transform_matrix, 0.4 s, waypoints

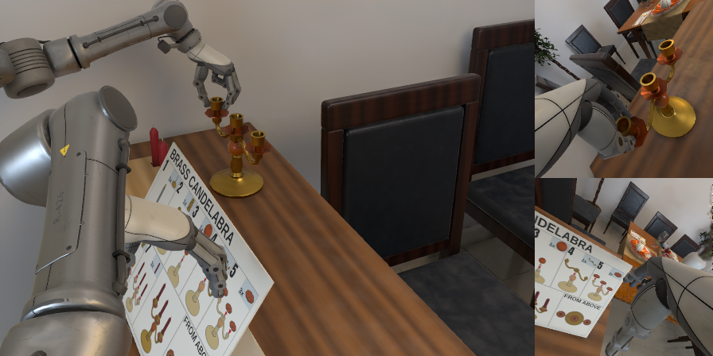R 511 -136 289, 1 0 -100, 100 0 1, 104, tips 9 -10 133, 25 112 135, 7 113 135, -11 113 131. L 711 609 178, 0 0 -100, -95 32 0, 28, tips 15 -28 133, 26 -72 135, 7 -72 135, -11 -46 60. Base. Camera 481 -720 806, 22 82 -53, 97 -25 2
right matrix: 0.001 1.000 0.007 0.511 1.000 -0.001 0.002 -0.136 0.002 0.007 -1.000 0.289; gripper: 0.104; thumb: 0.009 -0.010 0.133; index: 0.025 0.112 0.135; middle: 0.007 0.113 0.135; ring: -0.011 0.113 0.131
left matrix: -0.322 -0.947 0.000 0.711 -0.947 0.322 0.000 0.609 0.000 0.000 -1.000 0.178; gripper: 0.028; thumb: 0.015 -0.028 0.133; index: 0.026 -0.072 0.135; middle: 0.007 -0.072 0.135; ring: -0.011 -0.046 0.060
base: 0.000 0.000 0.000

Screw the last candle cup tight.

right matrix: 0.001 1.000 0.008 0.511 1.000 -0.001 0.002 -0.136 0.002 0.008 -1.000 0.289
left matrix: 0.389 -0.921 -0.003 0.711 -0.921 -0.389 -0.006 0.610 0.005 0.005 -1.000 0.177; gripper: 0.032; thumb: 0.015 -0.027 0.133; index: 0.026 -0.075 0.135; middle: 0.007 -0.073 0.135
